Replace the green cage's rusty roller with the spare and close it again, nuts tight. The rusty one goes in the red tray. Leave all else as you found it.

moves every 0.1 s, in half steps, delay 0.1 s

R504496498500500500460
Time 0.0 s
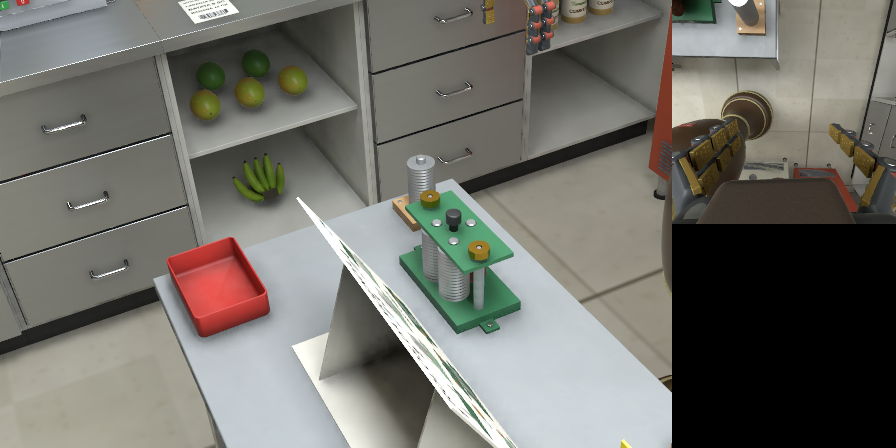C537 R561683623501600500454501589132e637556580

R497496488500510500460
R487496471500528500460
R475496448500550500500
R464498428501568502460
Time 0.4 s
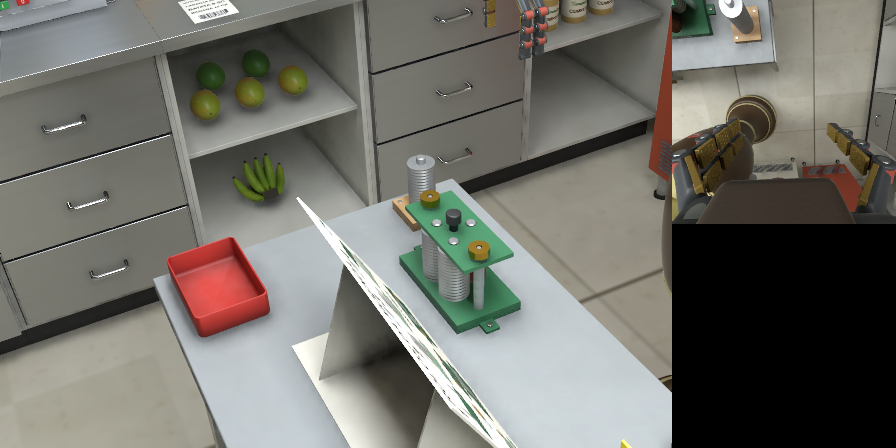C537 R559683619501600500468501595124e636556579

R457498416501580502460
R453496409498586501460
R452494407496588502460
R453496409498590501460
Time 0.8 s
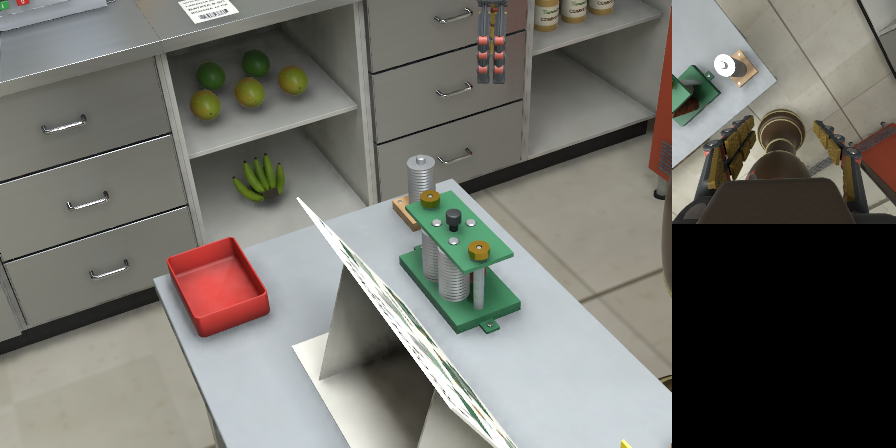C537 R548683600501600501529499596089e633556574

R455498408498590501462
R452496407497590503500
R452496407497590503500
R452496407498590501500
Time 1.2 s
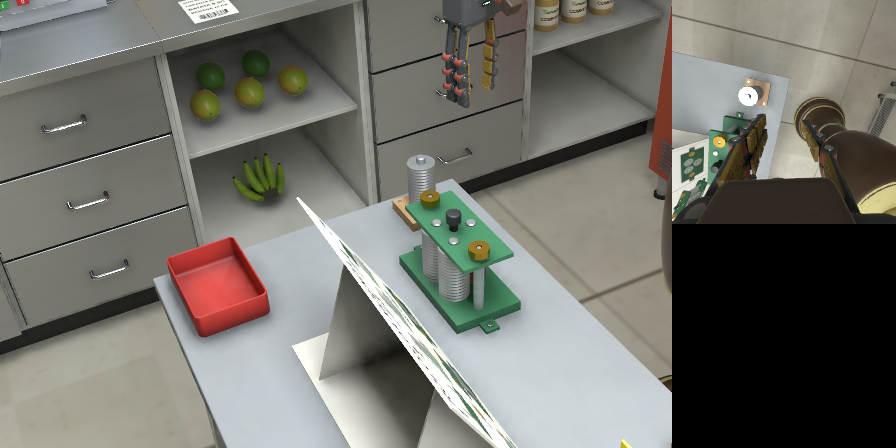C537 R538683580501600501583499556052e627558569

R454498406498590501500
R452496407497590503500
R453496409497590503500
R453496409496588502500
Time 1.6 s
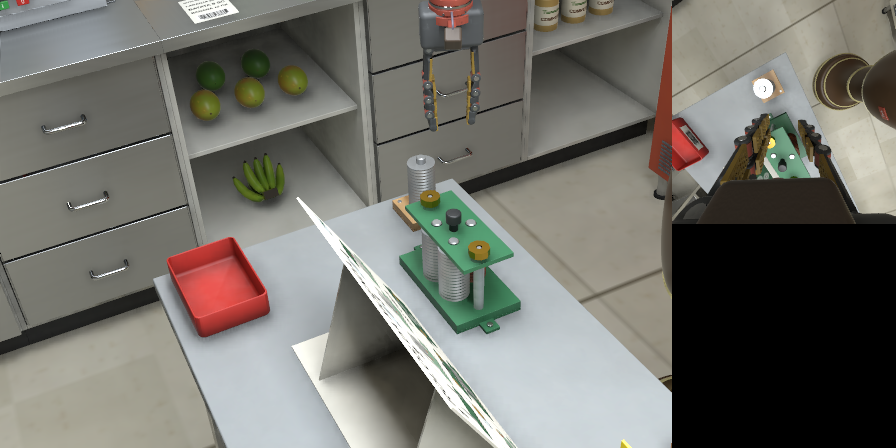C537 R527683560500600501600500490046e619560563

R460506419498586501500
R467518436498582501500
R480534459497572503500
R491546480497562503500
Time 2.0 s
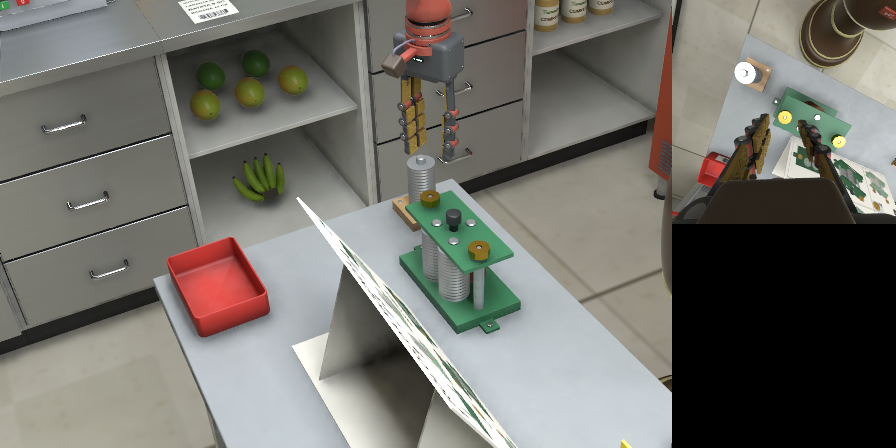C537 R518686544501600501574500433046e610565557

R499544492498544501500
R501534497498524501500
R500518500
hold
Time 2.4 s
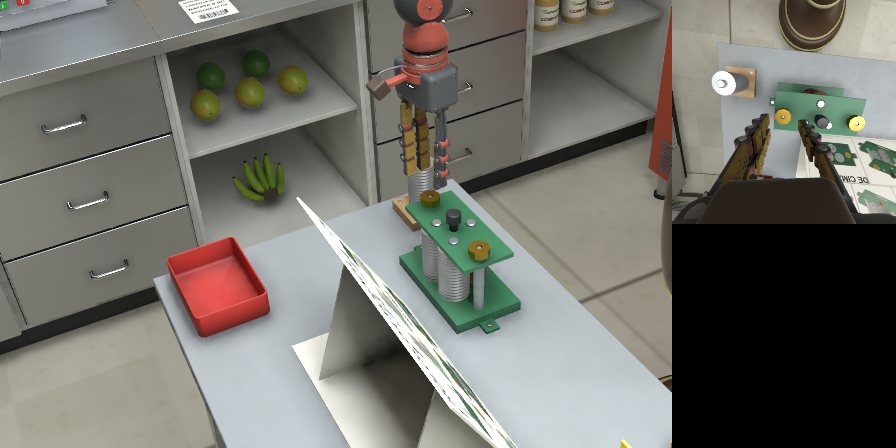C537 R517695542500600500553500415046e606569555

hold
hold
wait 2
R504496500
R504494500
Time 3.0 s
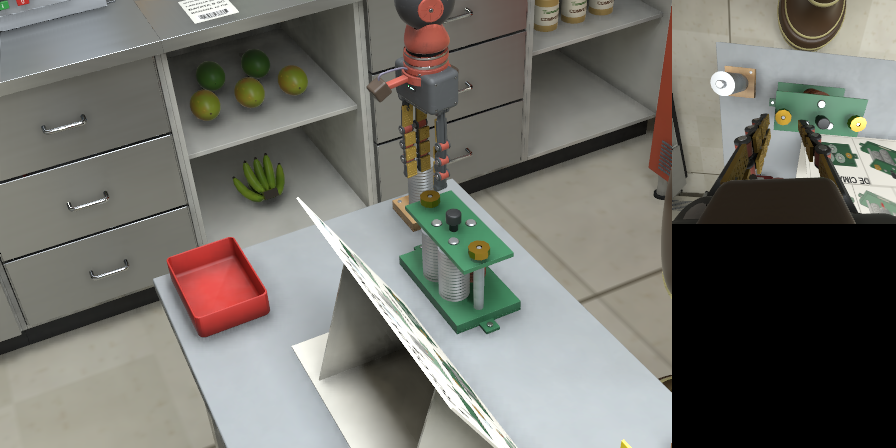C537 R517696542500600500553500415046e605569555

hold
hold
hold
R504512500500512500500
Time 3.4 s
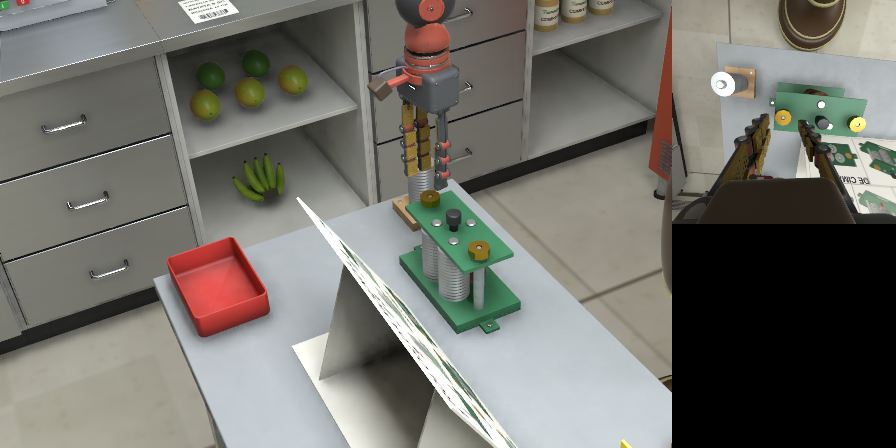C537 R517695542500600500553500415046e606569555

R505526502500522500500
R505536502500520500500
R505536502500512500500
R504532500500506500500
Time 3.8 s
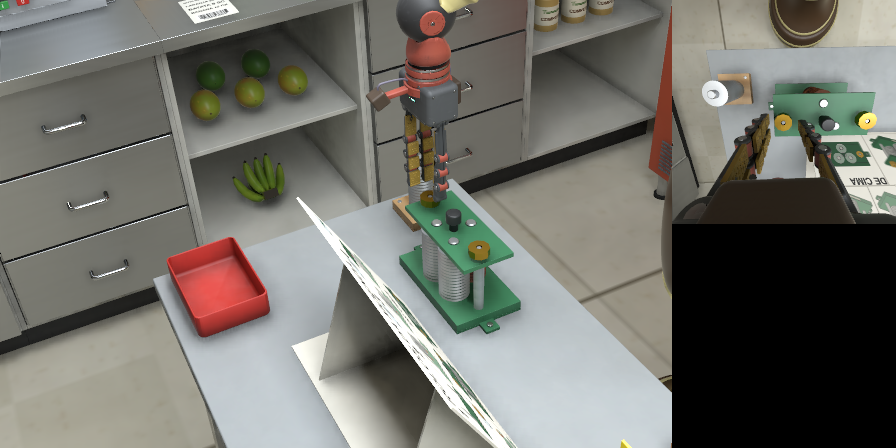C537 R518702542500600500542500409046e604570555

R503522501500502500474
R503512501
hold
hold
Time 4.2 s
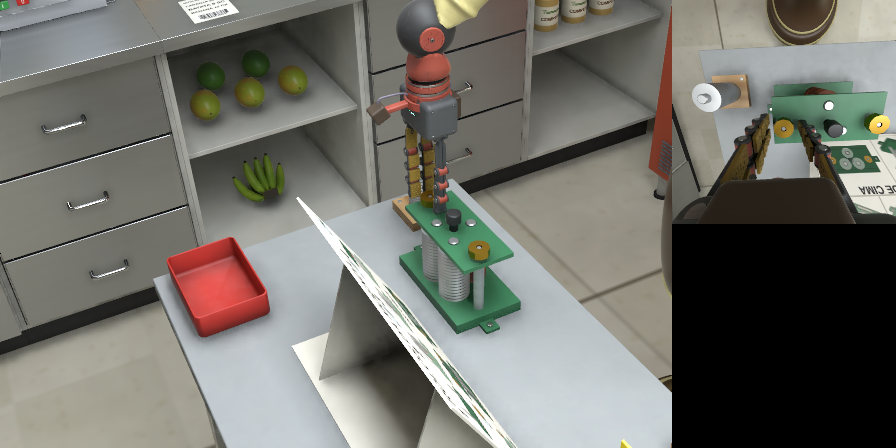C537 R518707543500600500541500409046e601573555

hold
hold
hold
hold
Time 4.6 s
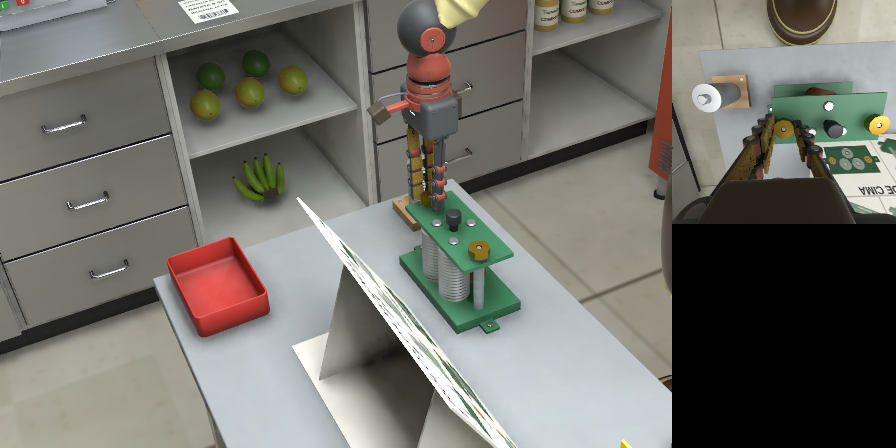C537 R518707543500600500541500409030e601573555

hold
R502498499501454502500
R502498499501408502500
R504498498501394502500
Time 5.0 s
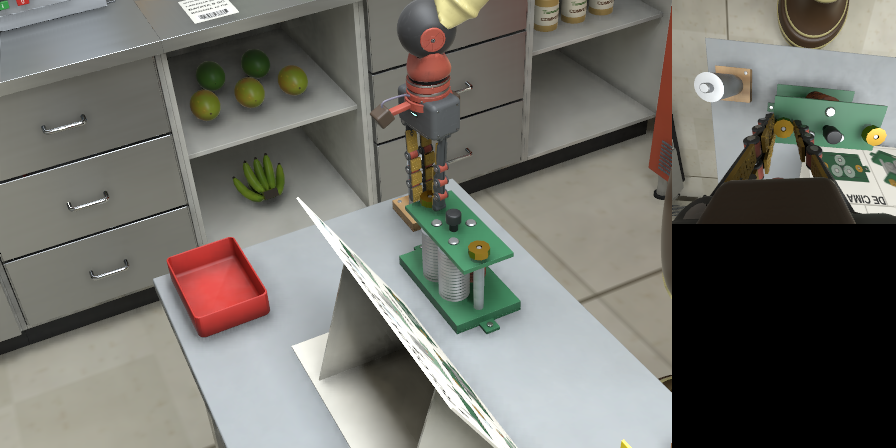C537 R518707543500600500561500421029e601573555

R504498498503392501500
R504498498503390501500
R504498498501392502500
R504498498500392500500
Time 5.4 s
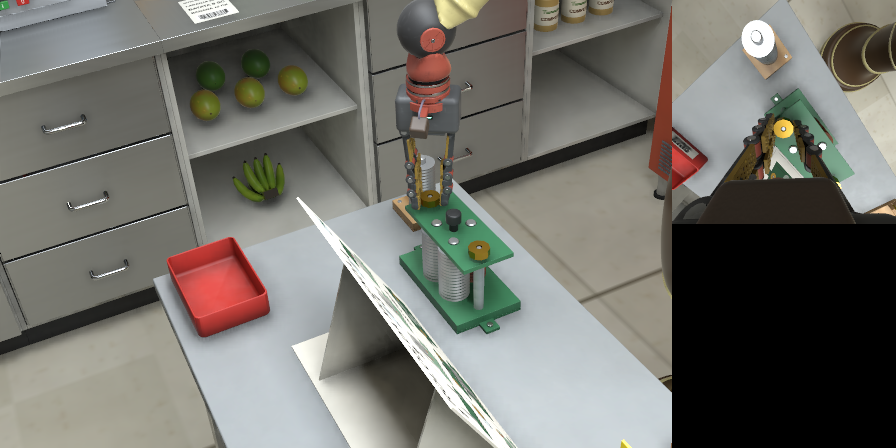C537 R518707543500600500600500491029e601573555

R504498498500392500500
R504498498500392500500
R504498498501390502500
R505498498501390502500
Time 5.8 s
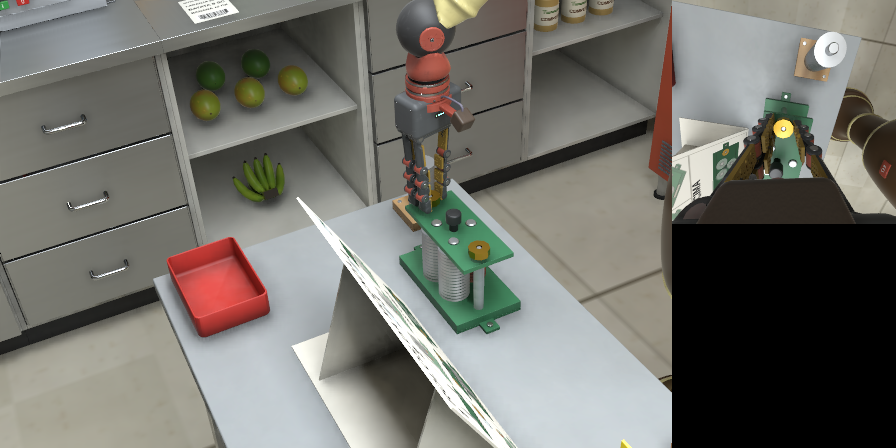C537 R518707543500600500574500567029e601573555

R505498498500392500500
R505498498502392499500
R505498498502392499500
R505498498502390499500
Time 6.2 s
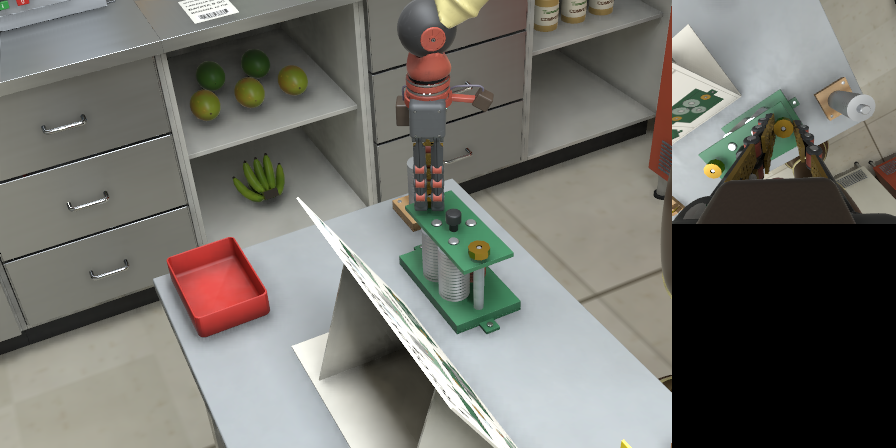C537 R518707543499600500501500600029e601573555

R505496498502390499500
R505498498502392499500
R505498498502392499500
R508498499503392501500
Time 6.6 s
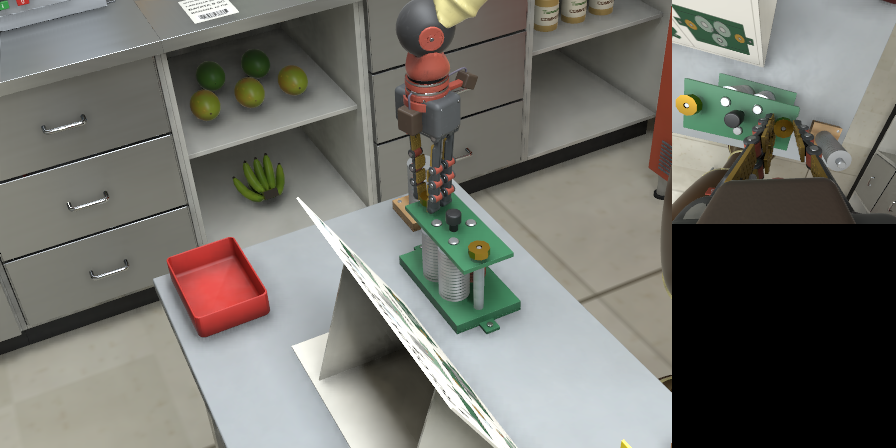C537 R517707543500600499427501568029e601573555

R508498499503392501500
R506496499503390501500
R506496499502390499500
R506496499502392499500
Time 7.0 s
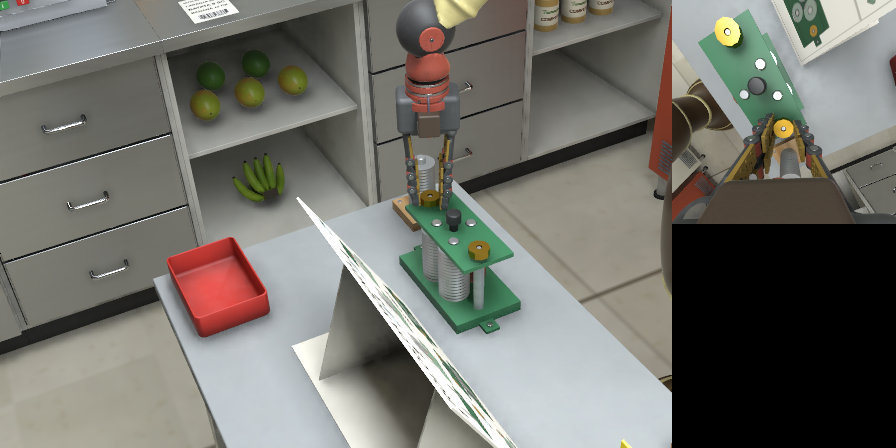C537 R518707543500600500400500492029e601573555

R506496499501392502500
R506496499501392502500
R506496499502392499500
R504496500502390499500
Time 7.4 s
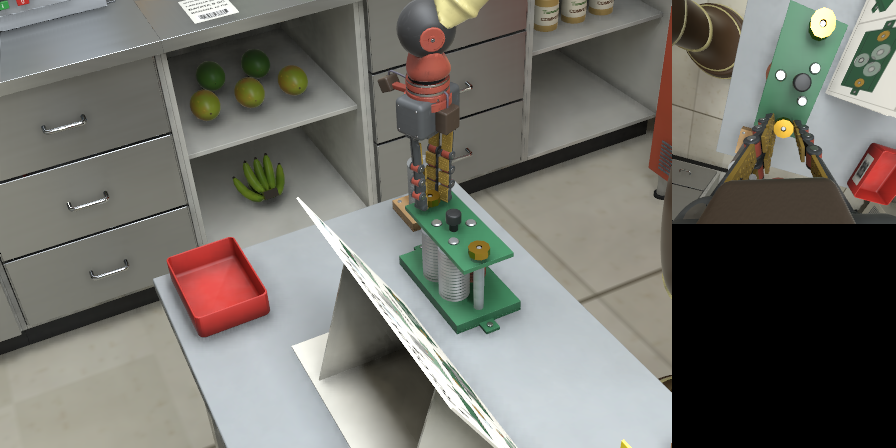C537 R518707542500600500438500422029e601573555

R504496500500398500510
R504496500500438500509
R504496500502482499500
hold
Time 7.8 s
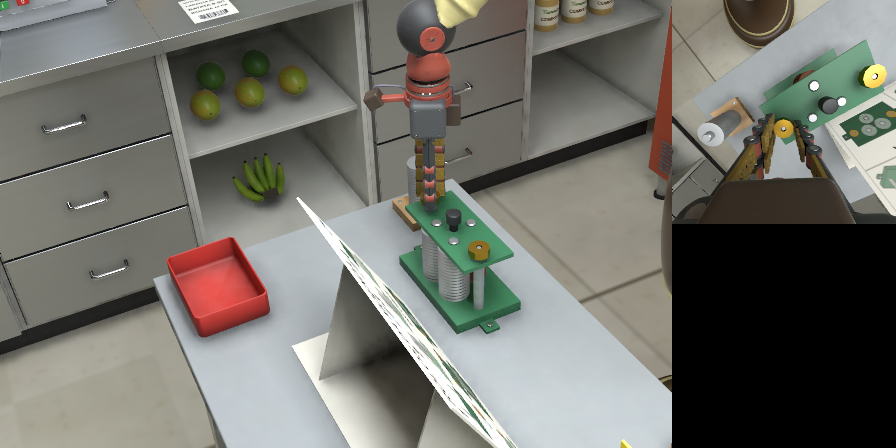C537 R518707543500600500492500400029e601573555

R503496501501512502500
R502496499501550502500
R502496499500588500500
R502496499498606501500
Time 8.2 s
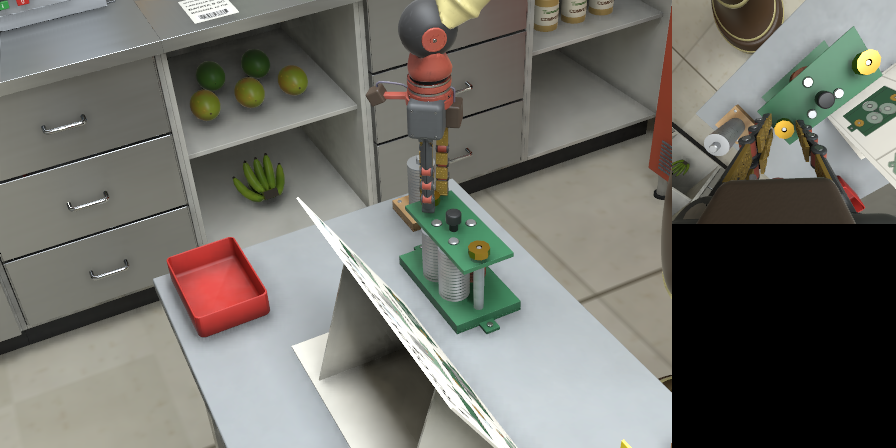C537 R518707543500600500466500406038e601573554

R503496501498610501500
R503496501500608500500
R502496499500608500500
R502498499498608501500
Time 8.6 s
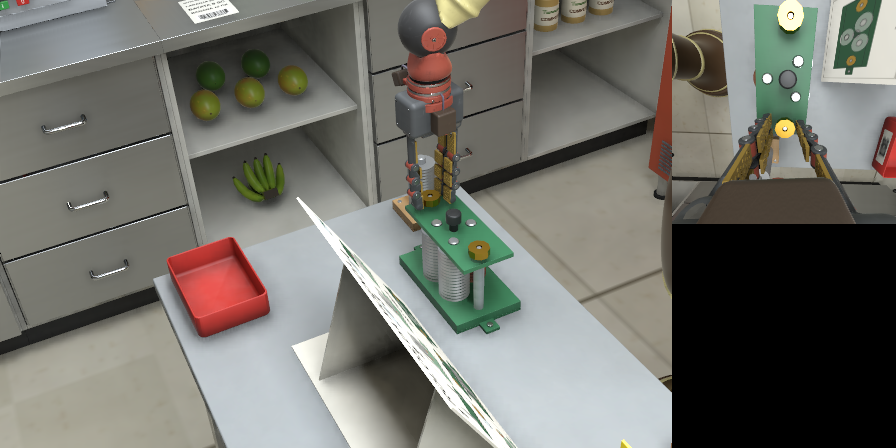C537 R518706543500600500408500461038e601573555

R503498501498608501500
R503496501500610500500
R502496499499610498500
R502496499498608501500
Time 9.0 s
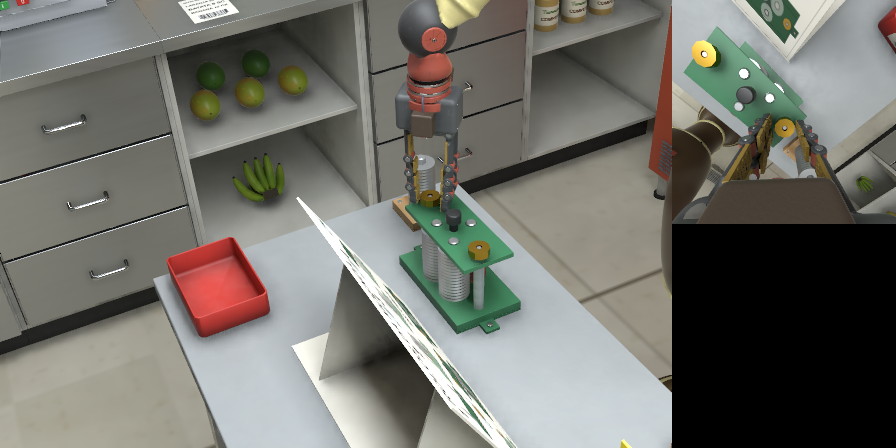C537 R518706543500600500409500542038e602573555

R503498501500608500500
R504496500500608500500
R504496498498608501500
R502496499498608501500
